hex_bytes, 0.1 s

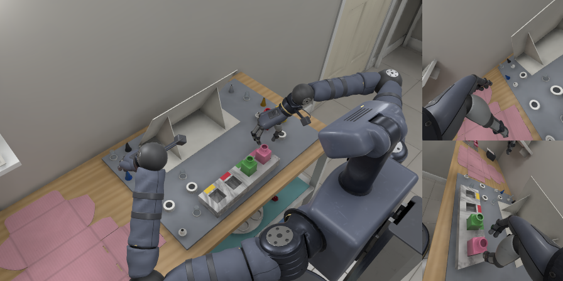R 212 970 889, -1 100 1, -99 -1 -17, 41, tips 15 19 125, 24 75 126, 6 75 125, -10 40 60, -22 40 54. L -198 856 634, 0 100 0, 67 0 -74, 96, tips 15 12 123, 21 -106 124, 4 -106 125, -13 -107 122, -28 -104 102. Base. Camera 1985, 0 74 67, 100 -1 0

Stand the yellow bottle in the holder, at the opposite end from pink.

72C79877981980A8749118008008008008008008008008008017F4802802811820800800800800800800000800800800800800800800800800800800800800800800800800800
